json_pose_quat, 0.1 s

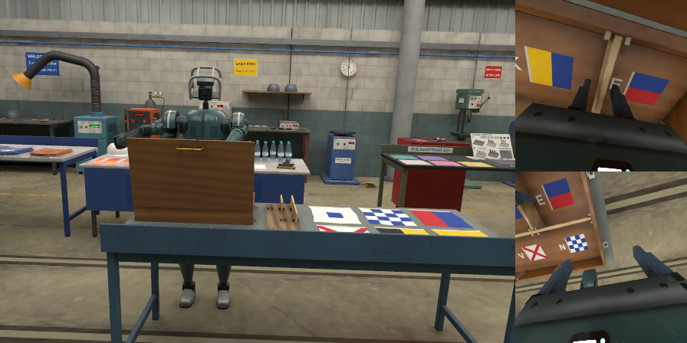R 367 -289 230, -1 -1 -100, 0 -100 1, 110. L 515 -82 43, 1 -1 -100, -1 -100 1, 36. Base. Camera 2500 333 663, -98 0 -20, 0 100 3
{"right": {"position": [0.367, -0.289, 0.230], "rotation": [0.003, 1.000, 0.001, -0.005], "gripper": 0.110}, "left": {"position": [0.515, -0.082, 0.043], "rotation": [0.003, 1.000, -0.005, 0.006], "gripper": 0.036}, "base": [0.000, 0.000, 0.000]}

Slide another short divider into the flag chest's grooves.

{"right": {"rotation": [0.002, 1.000, 0.001, -0.005]}, "left": {"position": [0.515, -0.082, 0.053]}}
